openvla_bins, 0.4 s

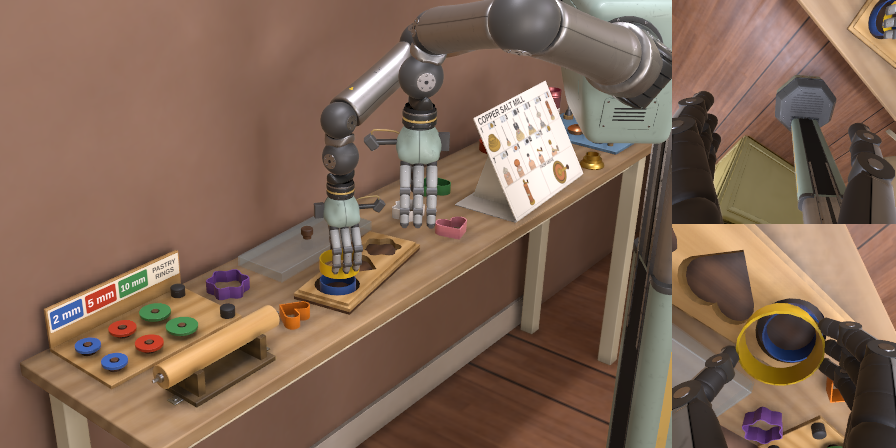R 10 71 2117, 0 90 43, 25 41 -88, 83, tips 0 -54 145, 23 41 147, 0 47 147, -23 42 147. L 145 -41 1751, 0 90 43, 5 -43 90, 126, tips 0 76 145, 23 -74 147, 0 -74 147, -23 -74 147. Base. Camera 1879, 0 -90 -43

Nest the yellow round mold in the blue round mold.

124 137 122 128 128 128 136 128 128 128 128 128 128 128 128 128 128 128 128 128 128 128 128 128 128 255 128 128 128 128 128 128 128 128 128 128 128 128 128 128 128
